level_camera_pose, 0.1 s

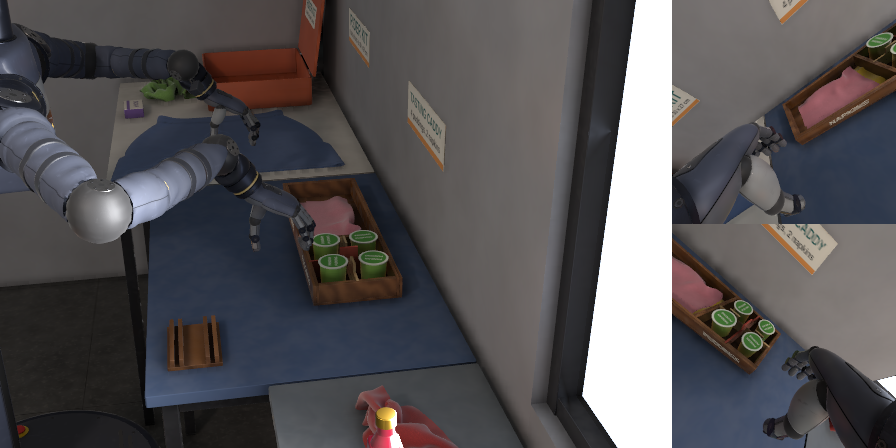R -115 787 1523, 0 100 0, 97 0 25, 74, tips 15 2 124, 21 91 125, 4 91 125, -13 91 122, -28 93 108. L -255 787 2056, 1 100 0, -97 1 -24, 74, tips 15 -2 124, 21 -91 125, 4 -91 126, -13 -92 122, -28 -94 108. Base. Camera 960, 0 44 90, 100 1 0
R471697631500600500597500525074t500500500i500500500m500500500r500500500l500500500 L436697764501600500403501476074t500500500i500500500m500500500r500500500l500500500 B500500500

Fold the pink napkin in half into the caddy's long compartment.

R471696629500600499597501525073 L436697764500600500403500475074
